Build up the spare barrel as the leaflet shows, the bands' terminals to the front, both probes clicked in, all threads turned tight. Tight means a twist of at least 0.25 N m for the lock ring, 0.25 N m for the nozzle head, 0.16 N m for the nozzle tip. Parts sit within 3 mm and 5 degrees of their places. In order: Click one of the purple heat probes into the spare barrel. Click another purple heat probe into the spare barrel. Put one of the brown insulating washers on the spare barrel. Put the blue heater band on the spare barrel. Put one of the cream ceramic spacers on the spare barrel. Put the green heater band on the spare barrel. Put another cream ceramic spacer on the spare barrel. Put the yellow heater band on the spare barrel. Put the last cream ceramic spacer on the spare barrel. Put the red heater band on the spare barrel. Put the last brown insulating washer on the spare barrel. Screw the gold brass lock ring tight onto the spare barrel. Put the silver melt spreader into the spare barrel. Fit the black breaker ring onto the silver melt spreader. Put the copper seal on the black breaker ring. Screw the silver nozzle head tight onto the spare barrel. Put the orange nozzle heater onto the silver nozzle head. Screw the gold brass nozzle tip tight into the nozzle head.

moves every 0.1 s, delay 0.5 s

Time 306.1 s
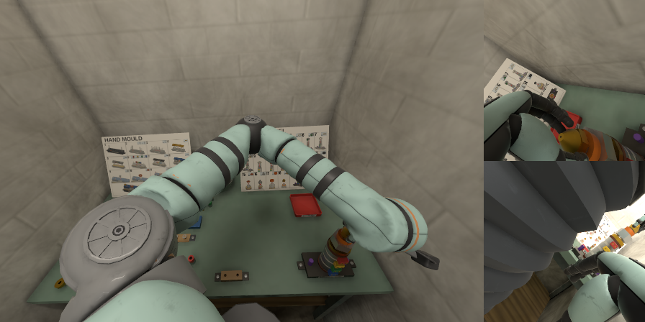C538 R553655220498593536480464591080t513490603i518589604m503590605e515601132 L561602305500600499458500409032t513483605i520439605m506439605e501550338 E545536

Lt500495499i500502499m500501499
Lt500489498i500506499m500503498
hold
L499499499500504500500t500489498m500504499
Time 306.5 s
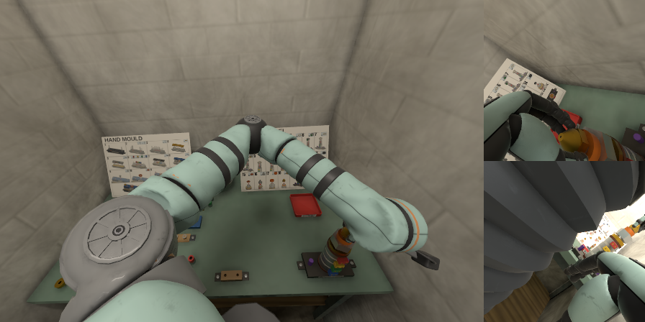C538 R553655220498593536480464591080t513490603i518589604m503590605e515601132 L561602305500600500458500409027t513483605i520444606m506444605e501550338 E545536

L499499499499524500500t501488497i499506498m499505498
L499499499499545500500t501487497i499506498m499506498
L498499500500554499500t501486497i499507498m500508497e454547514
L498499499500557499500t501484496i499508498m500509497
L499499499500557499500t500483495m500510496
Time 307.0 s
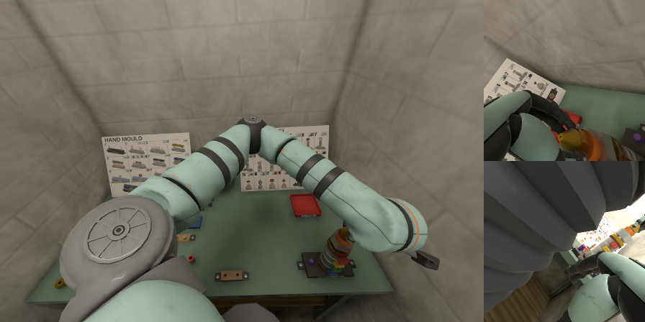C538 R553655220498593536480464591080t513490603i518589604m503590605e515601132 L561602305500600499458500409024t513481605i520445605m506445605e501550338 E545536

L499499499499557499500i498509497
L499499499499557499500
L499499499499556499500e500509497
L499499500499556499500
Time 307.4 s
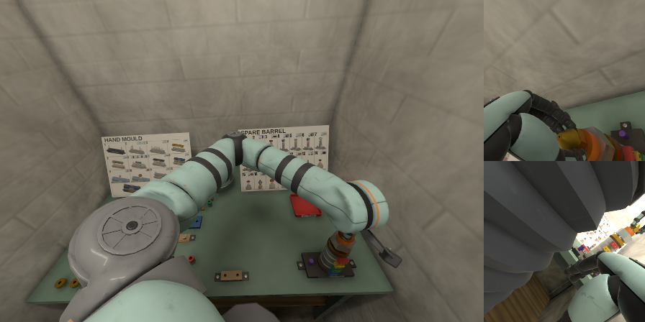C538 R553655220498593536480464591080t513490603i518589604m503590605e515601132 L561602304499600499416498446022t514480604i520445605m505445605e487565343 E545536

L499499500499557499500
L499499499499557500500
L499499499500556500500
L499498499500556500500
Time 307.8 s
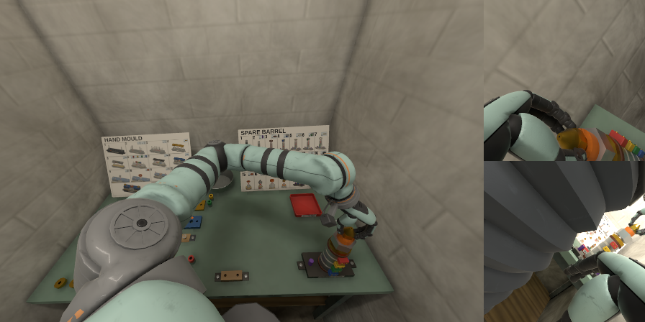C538 R553654220498593536480464591080t513490603i518589604m503590605e515601132 L561602304498600500405498530021t514479604i520446605m505445605e476571345 E545536

L499498499500553500500
L499498499500533500500
L499498499
hold
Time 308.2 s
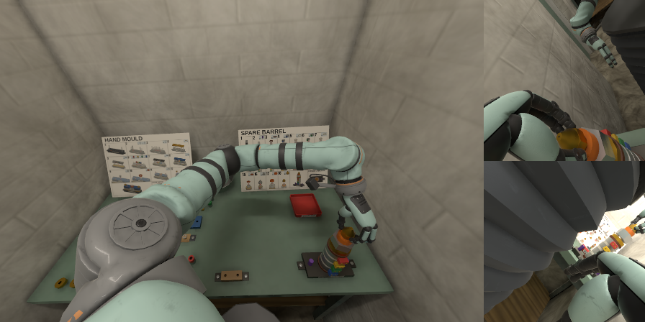C538 R553655220498593536480464591080t513490603i518589604m503590605e515601132 L561603304499600500460500592021t514479604i520446605m505445605e486572342 E545536

Lt498483495
L499498499500501500500t498487497i499506499m500507498
Lt500496499i500502499m500502499
Lt501500500i500499500m500499500
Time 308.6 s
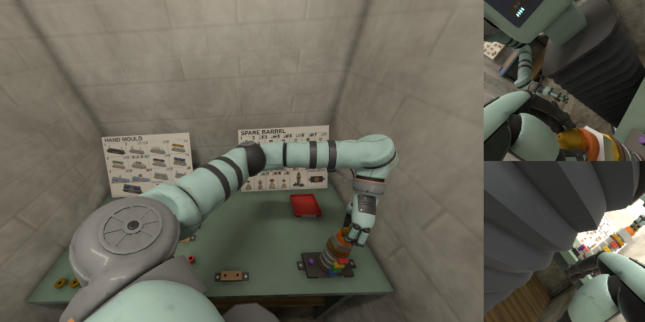C538 R553655220498593536480464591080t513490603i518589604m503590605e515601132 L560602304500600500529500596022t514480604i520446605m505446605e500567337 E545536

Lt501501500i500499500
Lt500501500i500498500m500498500
Lt500502500i500497500m500498500
Lt500505500i500493500m500493500
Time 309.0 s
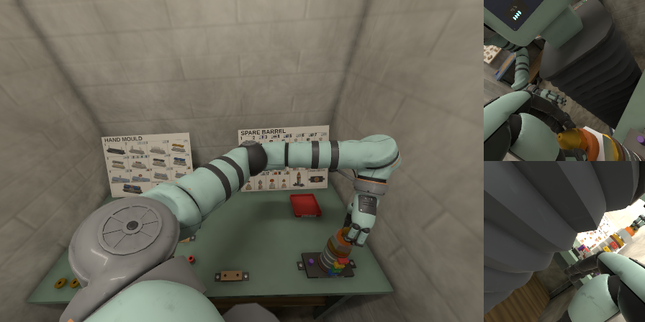C538 R553655220498593536480464591080t513490603i518589604m503590605e515601132 L561602304500600500531500595022t514480604i520446605m505446605e500566336 E545536

Lt499507500i500492500m500492500
Lt499505500m500493500
Lt499501500i500496500
Lt499499500
hold
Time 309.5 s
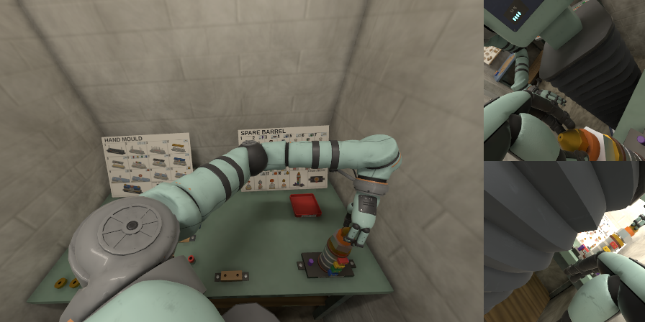C538 R553655220498593536480464591080t513490603i518589604m503590605e515601132 L561602304500600500531500595028t514483604i520443605m505443605e500566336 E545536

L499499500500496500500
L499499500500477500500e484511507
L499498499501458501500
L499498500500449500500
L499499501500447499500
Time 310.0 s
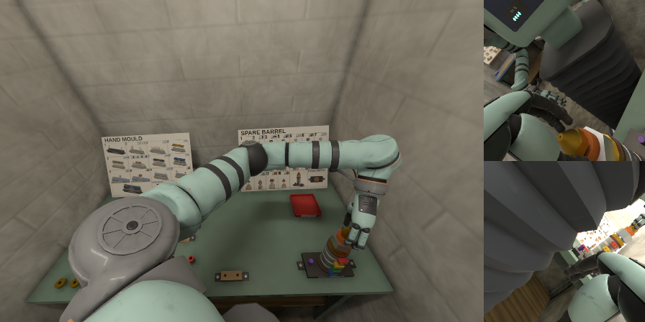C538 R553655220498593536480464591080t513490603i518589604m503590605e515601132 L561602304500600500531500595040t513488604i520435605m505435605e501566336 E545536

L499498500500447499500e464507511
L500498499500448500500
L500498500500448500500
L500499500500447499500e485494505
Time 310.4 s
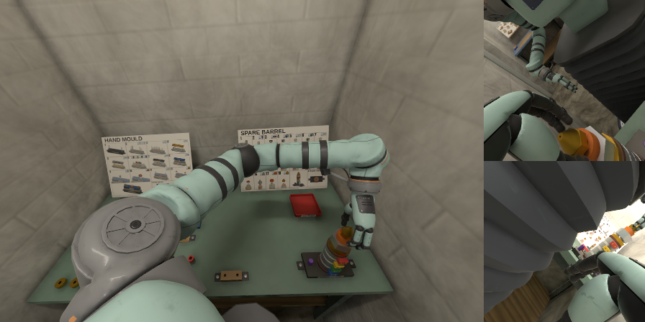C538 R553655220498593536480464591080t513490603i518589604m503590605e515601132 L561602304499600501498499600040t513487604i520435605m505435605e494570339 E545536

L500498500500447499500
L499498500500447499500
L499498500500447499500
L500498500501447499500
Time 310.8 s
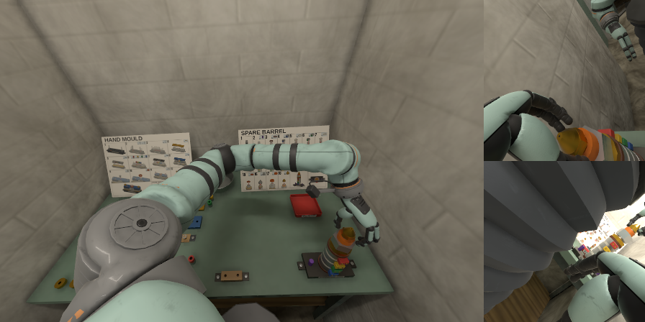C538 R553655220498593536480464591080t513490603i518589604m503590605e516601132 L561603304498600500427498568040t513487604i520435605m505435605e480572344 E545536

L501498500501448500500
L500497500501451500500
L500497501502469500500
hold
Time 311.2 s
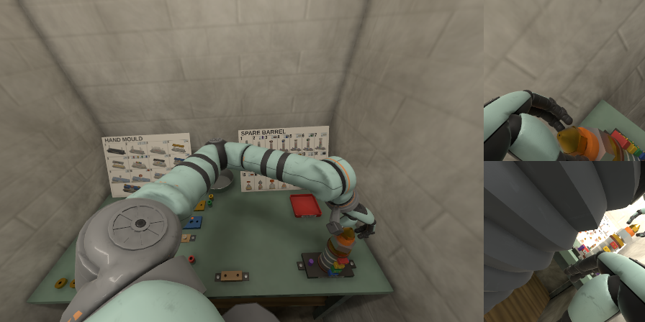C538 R553655220498593536480464591080t513490603i518589604m503590605e516601132 L561603304499600499400498494040t513487604i520435605m505435605e478568345 E545536

hold
hold
hold
hold
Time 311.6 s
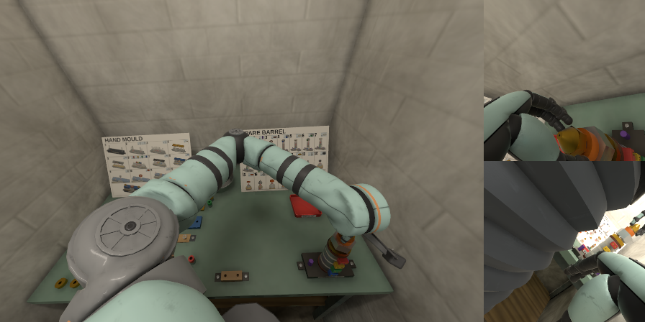C538 R553655220498593536480464591080t513490603i518589604m503590605e515601132 L561603304500600498433498425040t513487604i520435605m505435605e493559342 E545536

L499499499
L499499499
L499499499
hold
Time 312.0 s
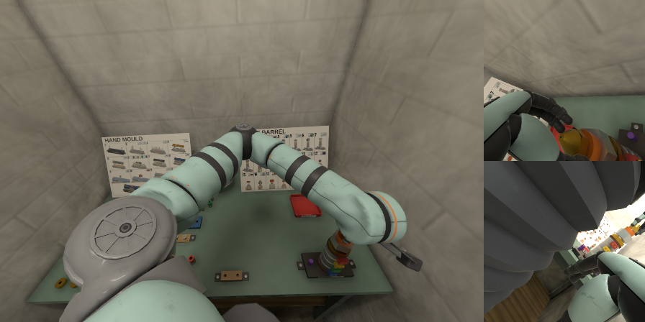C538 R553655220498593536480464591080t513490603i518589604m503590605e515601132 L561603305500600499440500420040t513487604i520435605m505435605e496556341 E545536

hold
Lt500497500i500503500m500503500
Lt500495500i500505500m500505500
Lt500495500
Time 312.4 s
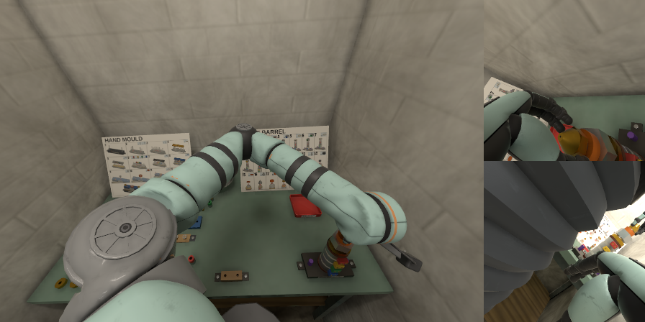C538 R553655220498593536480464591080t513490603i518589604m503590605e515601132 L561603305500600499440500420040t513487604i520435605m505435605e496556341 E545536

Lt500495500i500504500m500505500
Lt500496500i500504500m500505500
Lt500501500i500504500m500505500
Li500504500m500505500
Li500504500m501500500
Li500504500
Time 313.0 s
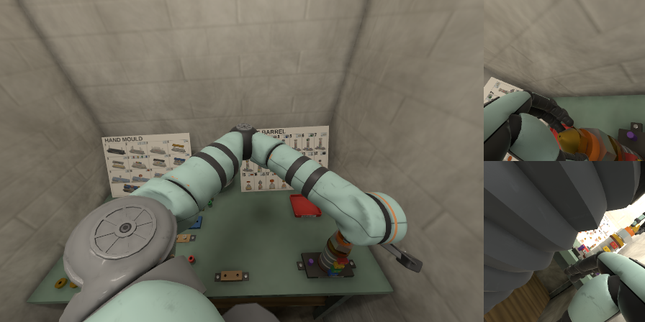C538 R553655220498593536480464591080t513490603i518589604m503590605e515601132 L561603305500600499440500420032t513483605i520439605m505439605e496556341 E545536

Li500504500m500499500
Lt500495499i499501499m500502499
Lt500488498i499504499m499506498
Lt501482496i498507498m500509497
Lt501487497i499506498m500507498
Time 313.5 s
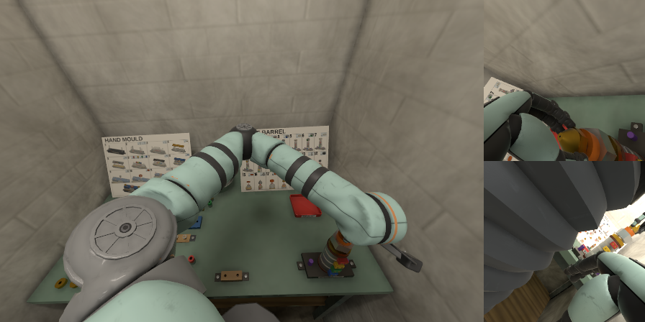C538 R553655220498593536480464591080t513490603i518589604m503590605e515601132 L561603305500600499440500420027t513484605i521445605m505443606e496556341 E545536

L499498500500503500500t502487497i499507498m500507498
L500499499500522500500
L500499499500543500500e464535511
L499499499499552500500t502486497i499507498
L499499499499553499500t502484496i499508498m500508497
L499499498500553499500t501483495i498509497m500509496
L499499498500553499500t501482495i498510497
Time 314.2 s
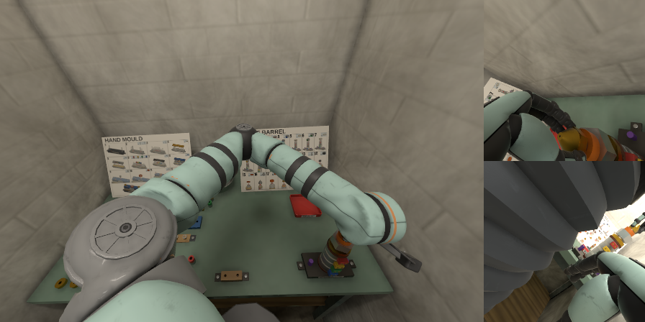C538 R553655220498593536480464591080t513490603i518589604m503590605e515601132 L561603305500600499439499421023t513481604i520445605m505445605e496556341 E545536

L499499498499554499500e494509499
L499499499499553499500
L498499499499553500500
L498498499500553500500e527503492
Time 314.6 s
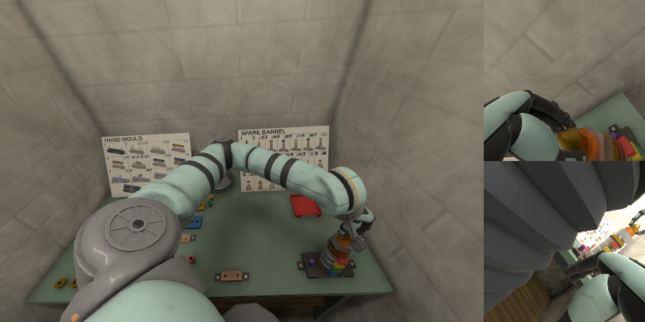C538 R553655220498593536480464591080t513490603i518589604m503590605e516601132 L562603304499600499402498481023t513480604i520446605m505445605e480568345 E545536

L498498499500553499500
L498498499500553499500
L498498499500553500500
L498498499500549500500
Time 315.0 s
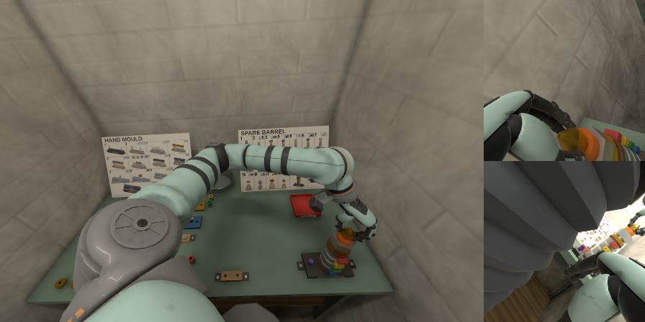C538 R553655220498593536480464591080t513490603i518589604m503590605e515601132 L561603304499600500419499558023t512480604i520446605m505445605e477571345 E545536

L499498499501530500500
hold
L498498500501501500500
Lt502484496i499509498m500508498
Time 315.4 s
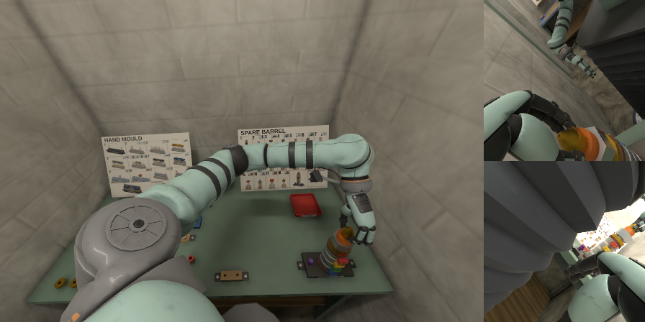C538 R553655220498593536480464591080t513490603i518589604m503590605e515601132 L561603304500600500487500599023t512480604i520446605m505444605e490570340 E545536

Lt501487497i499507498m500507498
Lt500496499i500502499m500502499
Lt500501500i500499500m500500499
Lt500501500m500499500
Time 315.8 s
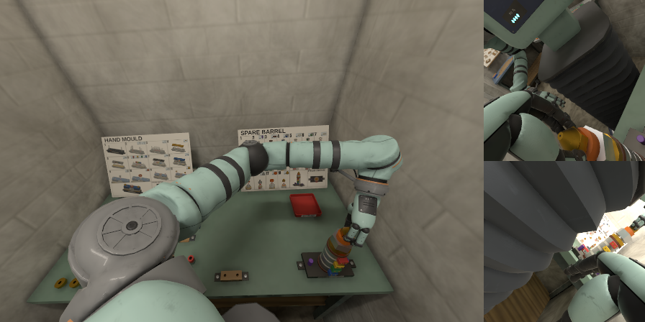C538 R553655220498593536480464591080t513490603i518589604m503590605e515601132 L561603304500600500533500594023t513480604i520446605m505445605e501566336 E545536

Lt500502500i500498500m500498500
Lt500502500i499498500m500497500
Lt500505500i499493500m500493500
Lt500505500i500491500m500491500
L499499499t500503500m500494500
Lm500497500
L499498499500496500500
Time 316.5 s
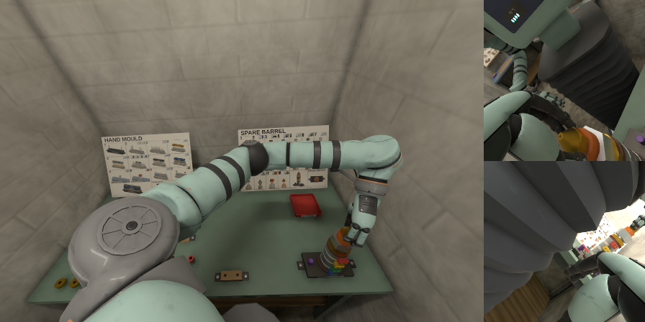C538 R553655220498593536480464591080t513490603i518589604m503590605e515601132 L561603304500600500533500594027t512483604i520444605m505443605e501566336 E545536

L499498499500476500500
L499499500501455500500
L498499501500445500500
L498499500500443499500e458512514
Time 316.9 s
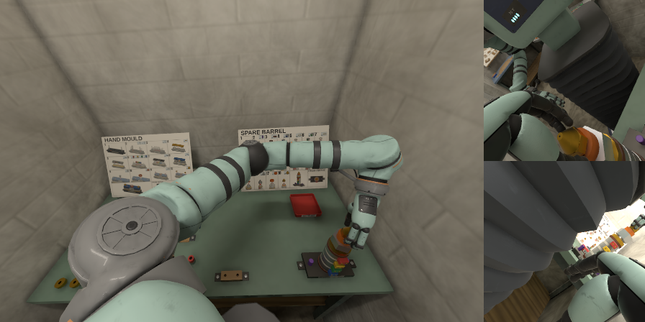C538 R553655220498593536480464591080t513490603i518589604m503590605e515601132 L561603304499600500533500594039t512487604i520436605m505435605e501566336 E545536

L499499500500443499500
L500498500499443499500
L500499499499443499500e479494507
L500498499500443500500
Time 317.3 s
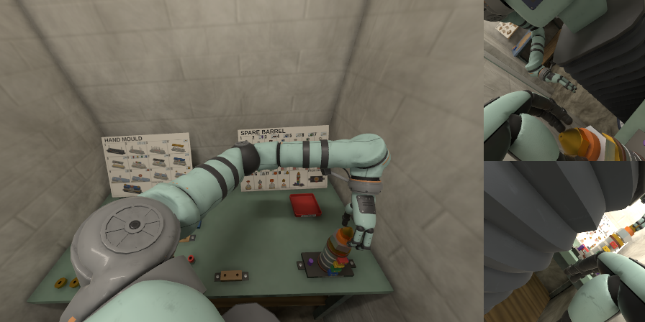C538 R553655220497593537480464591080t513490603i518589604m503590605e515601132 L561603304499600501498499600041t512487604i520434605m505435605e493569340 E545536

L500498500500443500500e506492500
L500498500500443499500
L500498500501442499500
L500498500501442500500
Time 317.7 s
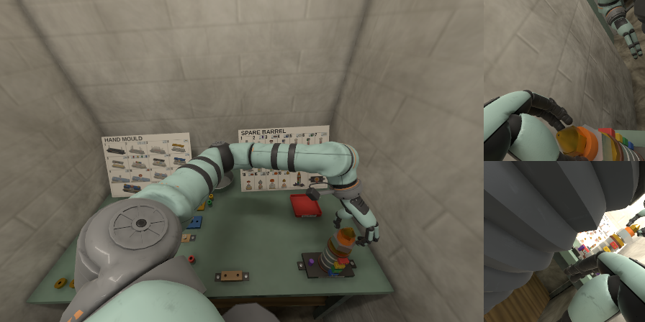C538 R553655220498593536480464591080t513490603i518589604m503590605e516601132 L561603304499600500422499563041t512487604i520434605m505435605e478570345 E545536

L500497500502443500500
L500497500502447500500
L500497500502467500500
L499497500502488500500
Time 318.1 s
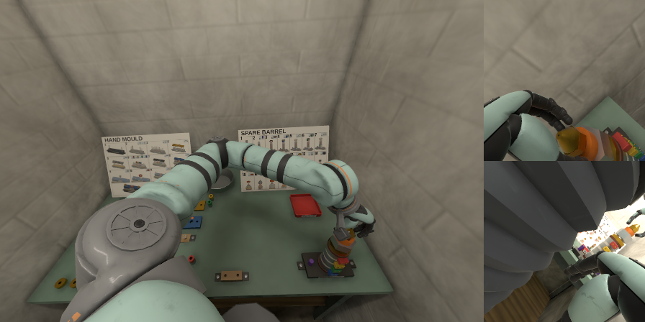C538 R553655220498593536480464591080t513490603i518589604m503590605e516601132 L561603304498600498402498481041t512487604i520434605m505435605e480567345 E545536

hold
hold
hold
hold
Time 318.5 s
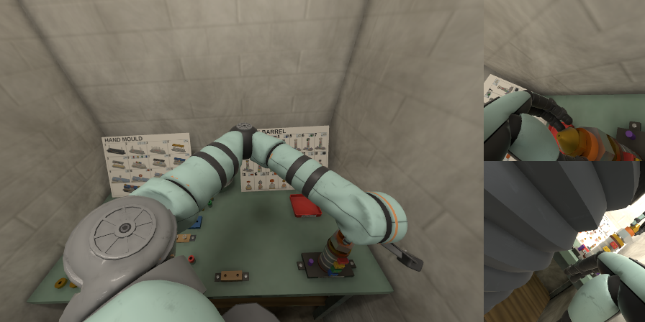C538 R553655220498593536480464591080t513490603i518589604m503590605e515601132 L561603304500600498449498414041t512487604i520434605m505435605e498553340 E545536

Lt500494500i500505500m500505500
hold
L499499500i500505500m500505500
Lt500496500i500505500m500505500
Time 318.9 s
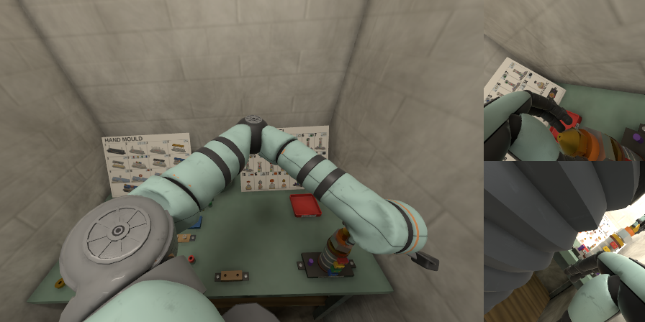C538 R553655220498593536480464591080t513490603i518589604m503590605e515601132 L561603305501600499459500409041t512487604i520434605m505435605e502549338 E545536

Lt500501500i500505500m500505500
Li500505500m500505500
Li500505500m500503500
Li500505500m500500499
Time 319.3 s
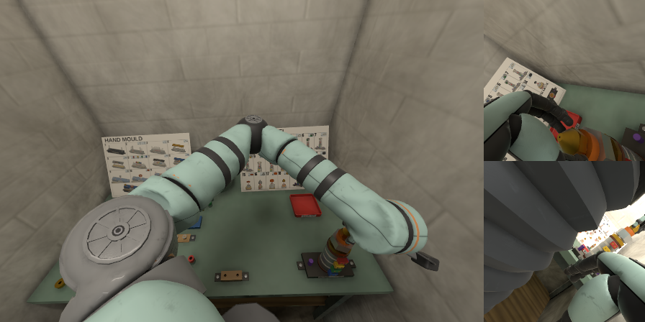C538 R553655220498593536480464591080t513490603i518589604m503590605e515601132 L561603305500600500459500409034t512484604i520438605m505438605e501549338 E545536

Li500505500m500499500
Lt501496499i499502499m500503499
Lt501489498i499504498m500506498
Lt501484496i498507497m500509497
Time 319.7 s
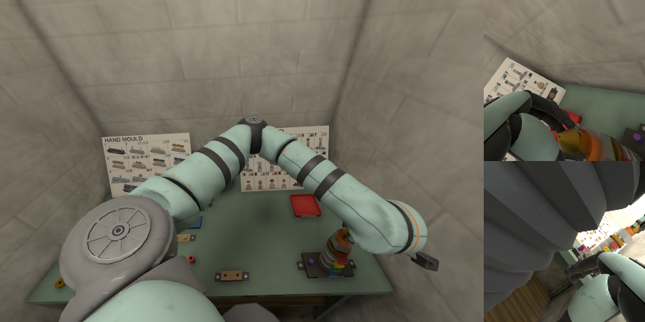C538 R553655220498593536480464591080t513490603i518589604m503590605e515601132 L561603305500600500459500409028t512483604i520443605m505443606e502550338 E545536

L499498499500513500500t501487498i499507498m500507498
L499499498499536500500
L499499498499551500500
L499499499499556499500t503486497i499508498m500508497
L499499498500557499500t502485496i498509497m500509497
L499499498500557499500t502483495i498510496m499509496e467519506
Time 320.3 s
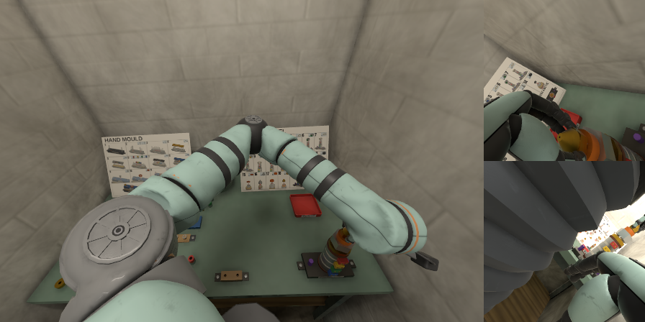C538 R553655220498593536480464591080t513490603i518589604m503590605e515601132 L561603305500600500456500410023t512481604i520446605m505444605e501550338 E545536

L498499498499557499500
L498499498499556499500i499510497
L498498499499556499500
L498498499499556500500e518507493
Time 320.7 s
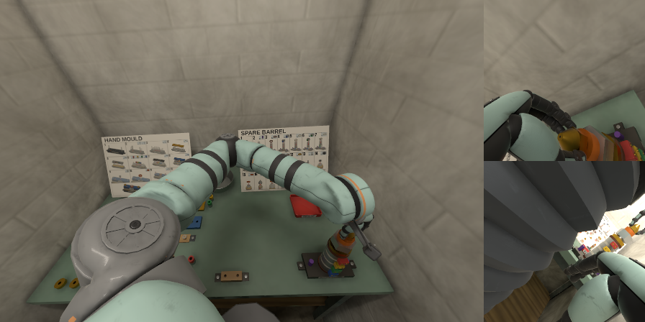C538 R553655220498593536480464591080t513490603i518589604m503590605e516601132 L562603304499600499406498465023t513480604i520446605m505444605e486565344 E545536

L499498499499556500500
L498498498499556500500
L498498499500556500500
L498498499500556500500
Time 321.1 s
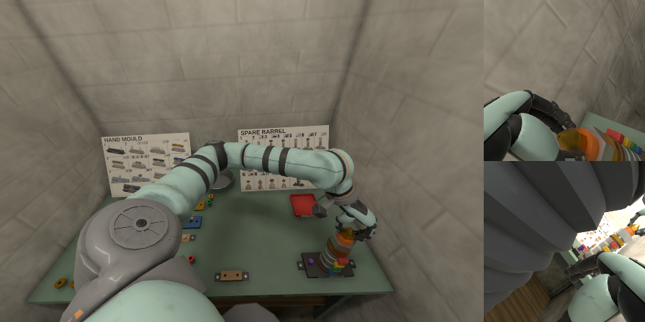C538 R553655220498593536480464591080t513490603i518589604m503590605e515601132 L561603304499600501413499549022t513480604i520445605m504444605e476570345 E545536

L498498499500543500500
L499498499500520500500
L498498500501505500500t501486497i498509497m501507498
Lt500488498i498508498m501505499
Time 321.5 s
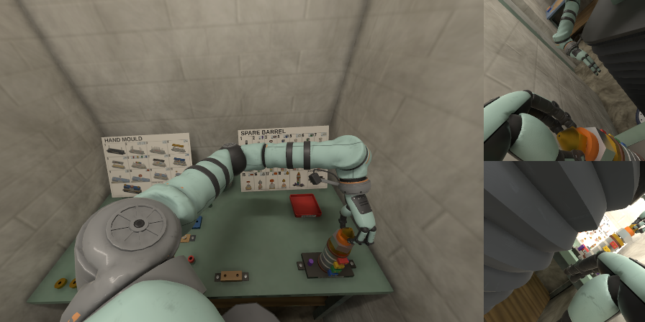C538 R553655220498593536480464591080t513490603i518589604m503590605e515601132 L561603304499600500480500598022t512480604i521446605m504445605e487571342 E545536

Lt500488497
Lt501494499i499504499m500503499
Lt501500500i501500500m499500500
Lt501501500i500499500
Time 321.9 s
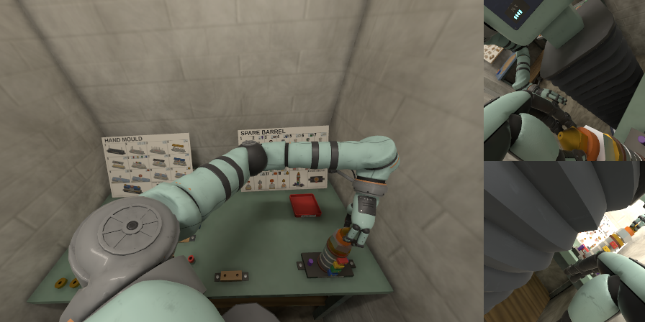C538 R553655220498593536480464591080t513490603i518589604m503590605e515601132 L561603304499600499530501595022t513480604i521446605m504446604e500566337 E545536

Lt501501500i500498500m500499500
Lt501502500i500498500m500498500
Lt500503499i500497499m500497499
Lt500507500i500491500m500490500
Lt500505500m501490500
Lt500502500i499494500m501494500
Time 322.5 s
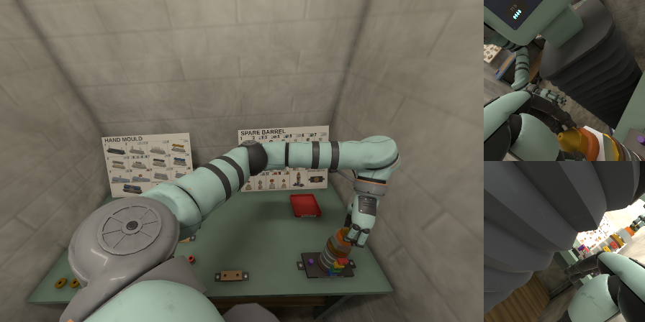C538 R553655220498593536480464591080t513490603i518589604m503590605e515601132 L561603304499600500530500595026t512482604i521444606m504444605e500566337 E545536

hold
L499498499500487500500
L499498499500464500500i500499500
L499499500500448500500
L499499501500443500500e459513515
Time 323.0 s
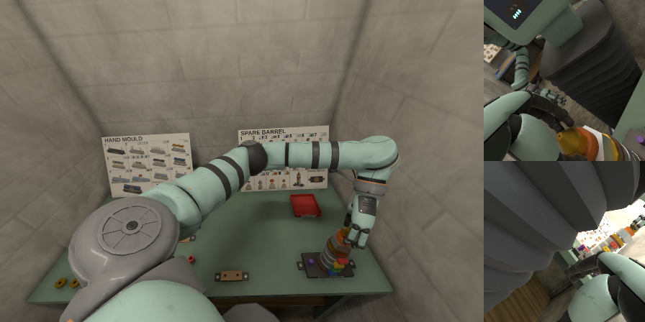C538 R553655220498593536480464591080t513490603i518589604m503590605e515601132 L561603304499600500530500595039t512487604i521437605m504436605e500566336 E545536

L499498501500443499500
L500498500500443499500
L500499499500443499500e475494508
L500499499500443499500
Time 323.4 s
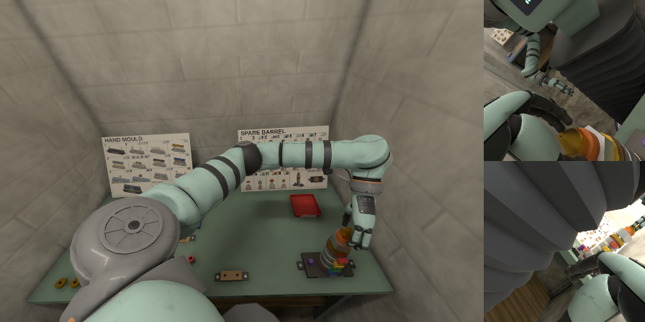C538 R553655220497593537480464591080t513490603i518589604m503590605e515601132 L561603304499600500505500600040t512487604i520435605m505434605e495568339 E545536

L500498499500443499500e501493501
L500498499500443499500
L500498500500443499500
L500498501501443500500
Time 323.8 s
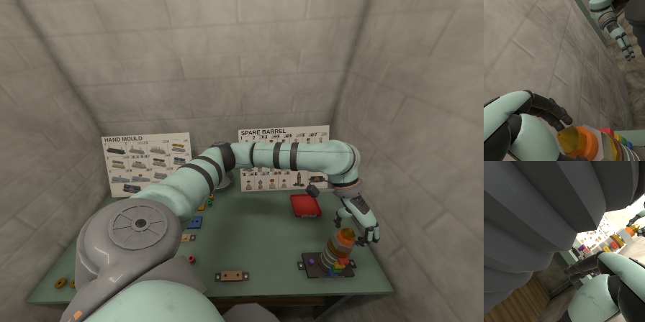C538 R553655220498593536480464591080t513490603i518589604m503590605e516601132 L561603304498600500427499568040t512487604i520434605m505434605e479570345 E545536

L500498500501443500500
L500497500502443500500
L500497501502456500500
L500496501502479500500
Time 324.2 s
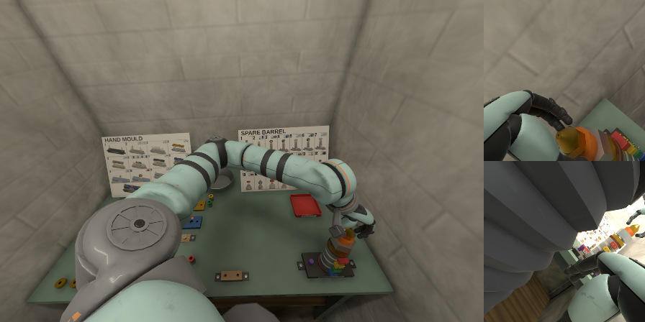C538 R553655220498593536480464591080t513490603i518589604m503590605e516601132 L561603304499600499401499488040t512487604i520434605m505434605e479567346 E545536

hold
hold
hold
hold
